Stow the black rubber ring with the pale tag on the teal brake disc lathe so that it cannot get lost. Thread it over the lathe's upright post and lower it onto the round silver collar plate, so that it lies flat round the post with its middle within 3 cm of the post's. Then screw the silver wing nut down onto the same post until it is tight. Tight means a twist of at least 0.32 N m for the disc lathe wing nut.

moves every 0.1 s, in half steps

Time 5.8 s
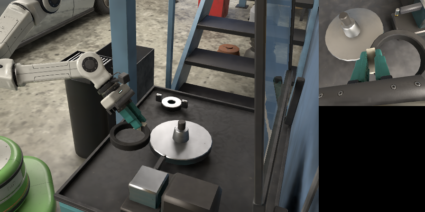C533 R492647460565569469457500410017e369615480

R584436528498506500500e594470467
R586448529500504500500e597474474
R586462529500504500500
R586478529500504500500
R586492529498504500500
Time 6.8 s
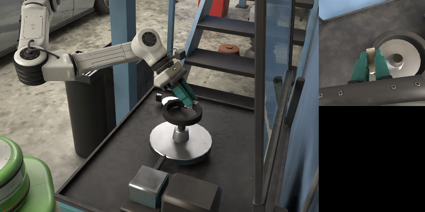C533 R530636472563569464450500413017e411608475

hold
hold
hold
hold
R498504500
R498512500
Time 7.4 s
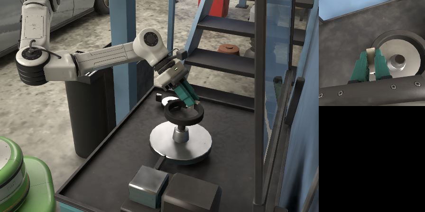C533 R531637472563569464451500413017e411609476

R500526500
R500538500
R500550500
R500556500
R500556500
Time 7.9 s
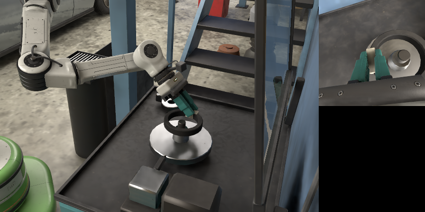C533 R531646472563569464451500413017e410615478

R500550500
R498538500
R498526500
R500516500
R500510500500500500511
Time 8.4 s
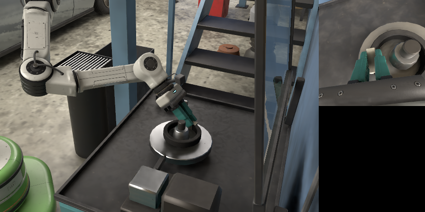C533 R531657472563569464450500413017e410621480

hold
hold
hold
R500500500500500500500
hold
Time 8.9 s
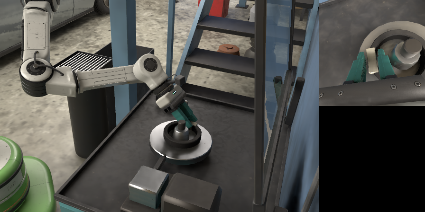C533 R531658472563569464451500413028e410621480

hold
hold
R498492501
R495484503
R492470506
R489462512501502502500
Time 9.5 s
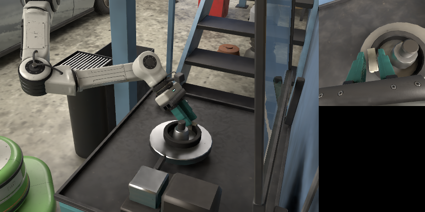C533 R530654473563569464451500413028e409620479

R486452523504506507500
R483450537509510513500
R480458557516518520500
R478472573522526528540
R476488589527532533540
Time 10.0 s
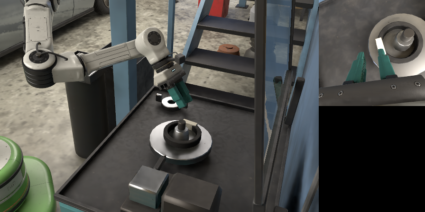C533 R525644484549580465440502420028e417611478

R475500597532538537540
R475514597536542538540e584492528
R475524595539542536540e571478523
R478530591540540530540e552468515
R480530584535536525540e539466509
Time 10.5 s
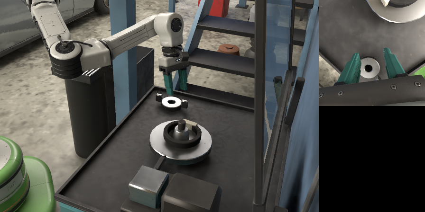C533 R520647506515597480418501443050e435605483

R485532572528528519540e525476506
R488530557521522513500e519496509
R493524539515516508500e508512508
R496516526509510504500e503512505
R497508512e501506502
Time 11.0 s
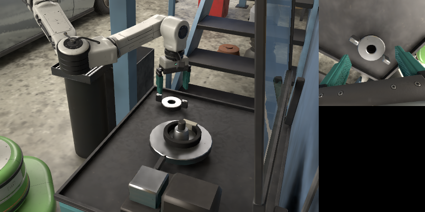C533 R516654521500600499407500462094e439604485

hold
hold
hold
R501508502
R501518504
R501532506500498500500
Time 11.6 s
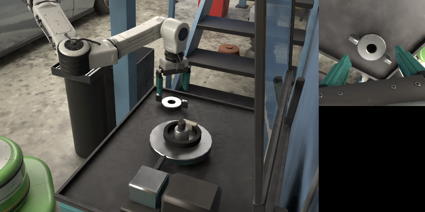C533 R516657523500600500407500463094e440606485

R499542506
R498552508
R501554506500500498500
R501548504
R500538500500500500460
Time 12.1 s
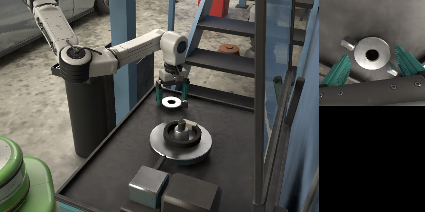C533 R516669524500600500407500462094e439613487

R500526500500500500460
R498516501500500500460
R498506500
hold
R500498500500500500460
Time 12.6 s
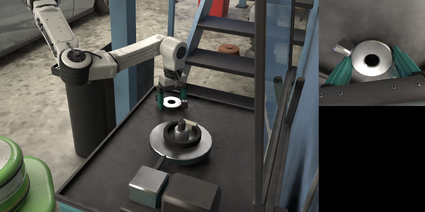C533 R516673524500600500407500462078e438615488

R500498500500500500460
R500498500500500500490
R500498500500498500490
R500498500500500500490
R500498500500500500500
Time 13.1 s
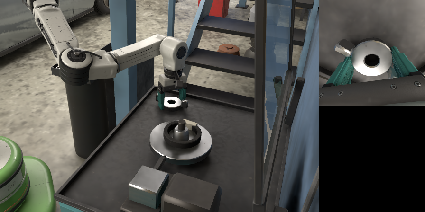C533 R516673524500600500408500462077e438615488

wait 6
R500496500
hold
hold
hold
R500488498
R499476494500496500500
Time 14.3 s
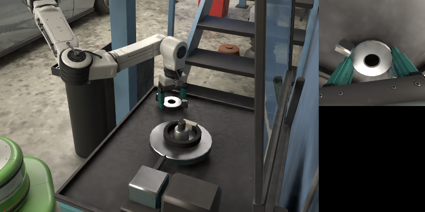C533 R516673524500600500408500462077e438615488

R500460484500492500500e497470487
R501446469500488500500
R504434450500482500500
R505430435500478500500
R505430419500474500500
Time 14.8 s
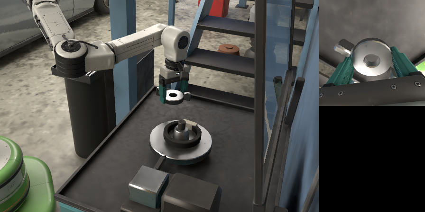C533 R517659514500600500413500450077e437605483

R505434411500472500500
R507438405500470500500e486450482
R508442405500470500500e489448485
R509446403498470500500
R507454403498470500500
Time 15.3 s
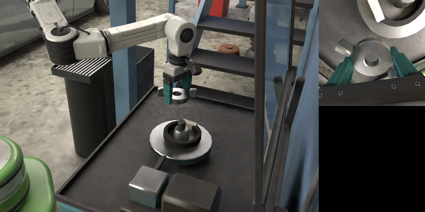C533 R519644490500600500430500429077e434593479

R505466402500470500500
R507480405500470498500
R507496413500472498500e510484502
R505508421498474500500
R505514437498480500500
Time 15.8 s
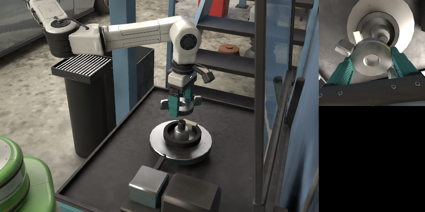C533 R520640466500600501450501413077e435588480

R505516456498486500500
R502512474498492500500
R501508488
R500504498500498500500
hold
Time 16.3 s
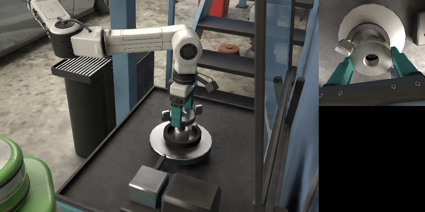C533 R521643460500600500457500410077e437589481

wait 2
R500498500
hold
R500500500
R502504499
R502506499
R500508500
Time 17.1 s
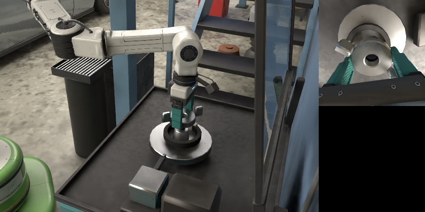C533 R521644459500600500457500410077e438590481

R500508500
R500510500
R500510500
R498510500
R498508500
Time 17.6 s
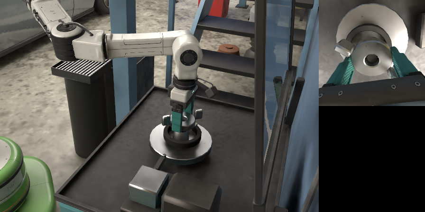C533 R521647459500600500457500410077e438592481

R500508500
R500510500
R500510500
R500510500
R500508500
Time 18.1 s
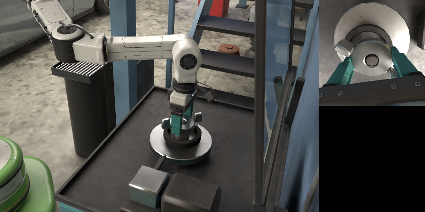C533 R521650459500600500457500410077e438593481

R500498500
hold
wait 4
R500498500500524500500
R500500500500550500500
R500500500500578500500
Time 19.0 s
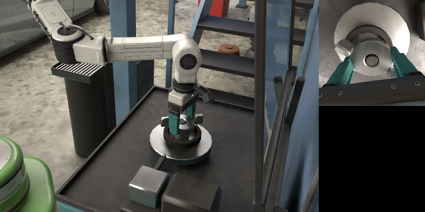C533 R521650459500600500442500418077e438594481

R500500500500598500500e500508502
R500500500500608500500
R500500500500612500500e504504501
R502500500500612500500
R502500500500612500500
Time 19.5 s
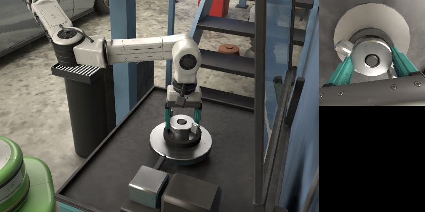C533 R521650459500600500400500509077e438596482

R502500500500610500500
R502500500500610500500e505508503
R502500500500612500500
R502500500500612500500
R502500500500612500500e505512505
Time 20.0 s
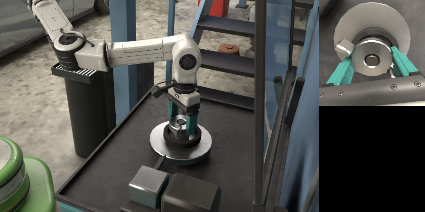C533 R521650459500600500454500589077e439600483

R502500500500612500500
R502500500500612500500
R502500500500610498500e505516505
R502500499500610498500
R502500499500612500500
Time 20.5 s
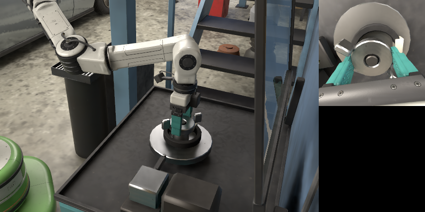C533 R521650460500600500541500591077e440603485

R502500499500612500500e508516510
R502500499498612500500
R502500499498612500500e506512508
R502500499498612500500
R502500499498610500500
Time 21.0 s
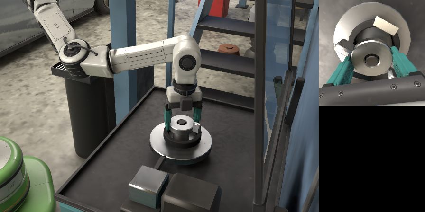C533 R521651460500600500599500514077e441608487

R502500499498610500500e509518513
R500500498498612500500
R500500498498612500500e510516511
R500500498500612500500
R500500498500606500500
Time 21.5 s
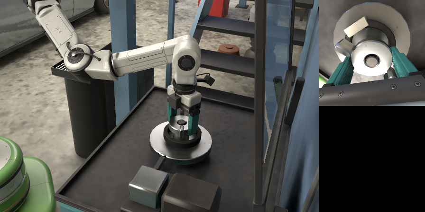C533 R521651460500600500557500418077e444613490

R500500498500582502500e511510513
R500502500500554502517
R500502500500526502500
hold
hold
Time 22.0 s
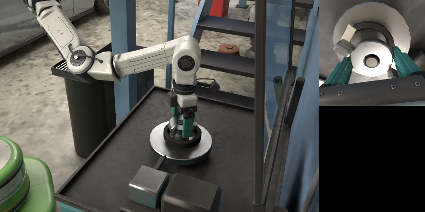C533 R521651460500600500527500404084e445615492

R500500500500500500500
R500498500
R500498500500494500500
R500498500500464500500
R500500500500432500500e491486487
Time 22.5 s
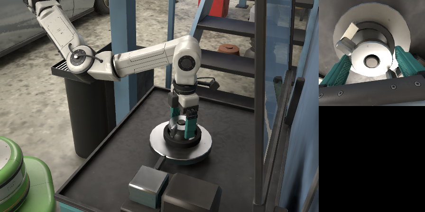C533 R522651460500600500542500409094e445614492

R498500500500414500500
R498498500500412500500
R500498500500412500500e493484488
R500498498500416500460
R498500500500438500460
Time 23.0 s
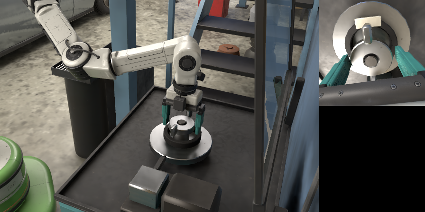C533 R521651459500600500591500458094e443610489

R500500502500462500460
R500498500500482500500
R500498500500494500460
R500500500500500500460
R502500500500502500490
R502500500500502500490
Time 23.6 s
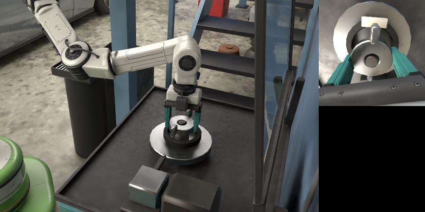C533 R521651459499600500597500475077e442610488

R502500500500500500490
hold
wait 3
R502500500500524500500
R502500500500550500500e503504505
R502500500500560500500
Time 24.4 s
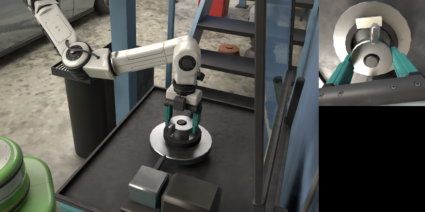C533 R521651459499600500589500455077e443611489

R502500500500558500500
R502500500500552500500
R502500500500548500500
R502500500500544500500e503504505
R502500500500536500500
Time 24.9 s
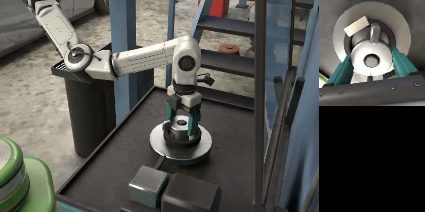C533 R521651459499600500564500423077e444613490

R502500500500524500500
hold
hold
R500500500500500500500
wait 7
R500500500500500500517
hold
hold
hold
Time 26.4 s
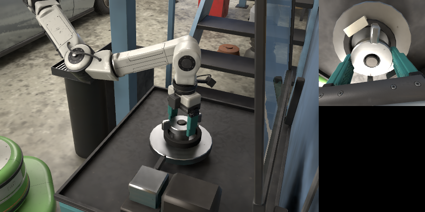C533 R521651459499600500559500419077e444613491

hold
hold
hold
R500494500
R502486500500502500500
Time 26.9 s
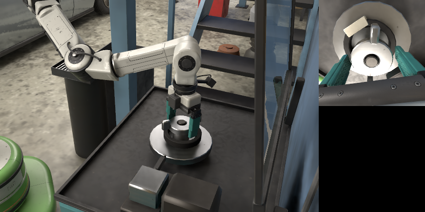C533 R521651459499600500559500419094e444613491

R502472500
R500458500499502498500e497480489
R498446501493496494500e479474476
R493438502488490489500e461468464
R491432504478484482500e439470456
